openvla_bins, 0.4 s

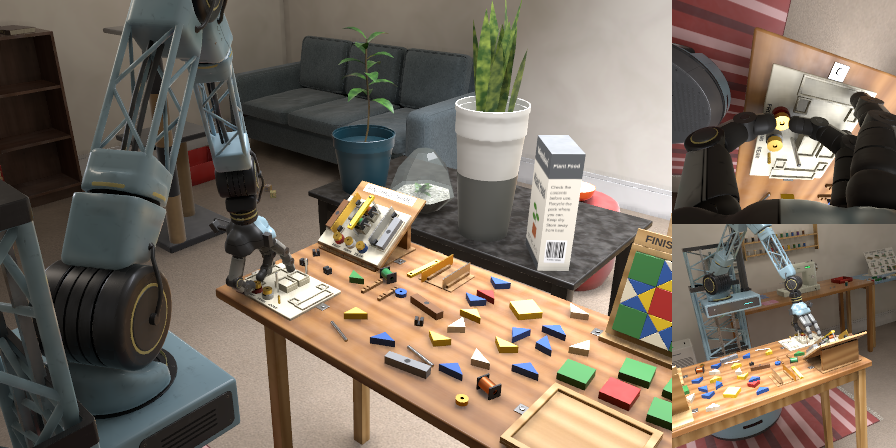R -185 139 1466, 8 86 51, 52 -47 71, 14, tips 0 -22 158, 30 95 176, 0 16 159, -30 94 176. Base. Camera 754, -2 -91 -41

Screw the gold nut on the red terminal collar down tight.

128 128 128 128 128 128 28 128 119 132 128 128 128 128 140 134 128 128 128 128 128 128
